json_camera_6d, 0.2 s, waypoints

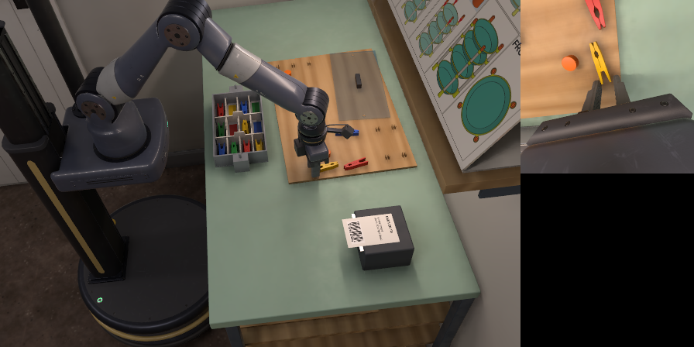R 139 -14 1365, 9 62 78, 24 74 -62, 24. Base. Camera 1922, -8 -63 -77
{"arm": {"position": [0.139, -0.014, 1.365], "rotation": [0.966, -0.246, 0.081, 0.242, 0.744, -0.623], "gripper": 0.024}, "base": [0.000, 0.000, 0.000]}

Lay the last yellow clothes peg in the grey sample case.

{"arm": {"position": [0.139, -0.014, 1.365], "rotation": [0.966, -0.243, 0.091, 0.246, 0.740, -0.626], "gripper": 0.018}, "base": [0.000, 0.000, -0.001]}
